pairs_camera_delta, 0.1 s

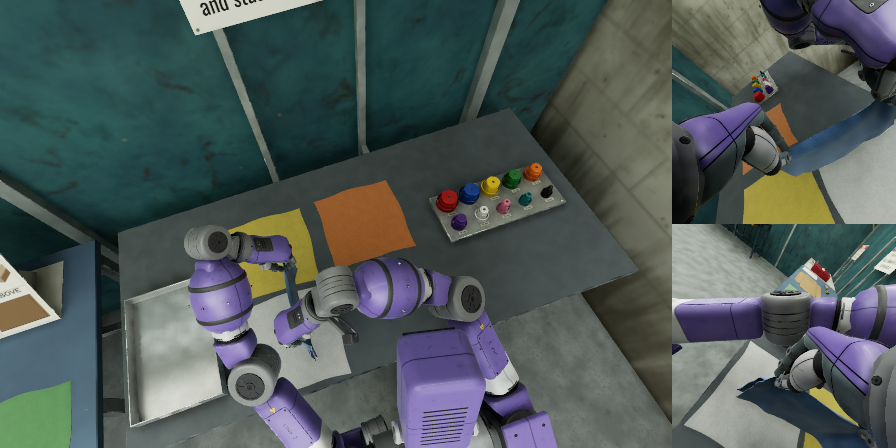R -78 252 794, 7 46 88, -95 30 -8, 0, tips 15 41 125, 23 54 125, 8 53 126, -10 43 55. L -130 107 867, 8 46 88, -95 30 -8, 0, tips 15 -43 122, 17 -57 123, 6 -45 62, -10 -44 55. Base. Camera 989, -8 -46 -88

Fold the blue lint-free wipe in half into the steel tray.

R: position x=+0 y=+0 z=+0 grip=+1 thumb thumb_x=+3 thumb_y=+25 thumb_z=-11 index index_x=-2 index_y=-10 index_z=-4 middle middle_x=-2 middle_y=-13 middle_z=-7 ring ring_x=+0 ring_y=-1 ring_z=+1 | L: position x=+0 y=+0 z=+0 thumb thumb_x=+3 thumb_y=-20 thumb_z=-9 index index_x=+4 index_y=+19 index_z=-9 middle middle_x=+0 middle_y=+0 middle_z=+0 ring ring_x=+0 ring_y=+0 ring_z=+0 | base forward=+4 left=+30 turn_left=+0.0
